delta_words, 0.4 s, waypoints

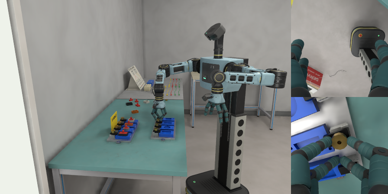R 85 559 1542, 0 100 0, -89 0 45, 21, tips 19 -19 131, 19 19 131, -19 7 127, -19 -7 127. L 372 422 1168, 0 100 0, -37 0 93, 112, tips 19 66 131, 19 -66 131, -19 -66 131, -19 66 131. Base. Camera 621, -1 25 97, 100 3 0

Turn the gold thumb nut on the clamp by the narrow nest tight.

R right 10 near 12 cw 53 close 15t500508498i501488496m500501501r500499501 L right 0 B500500500
